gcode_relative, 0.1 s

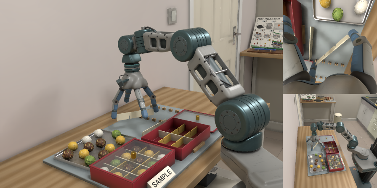R 642 -192 84, -5 4 -100, 82 -57 -7, 160, tips 0 -126 136, 85 0 160, 0 124 137, -85 0 160. Base. Camera -88 697 520, 59 -75 -30, -80 -60 -5

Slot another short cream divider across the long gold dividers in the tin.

G91 G1 X0.0 Y0.0 Z0.0 A0.0 B0.0 C0.0 S159.9
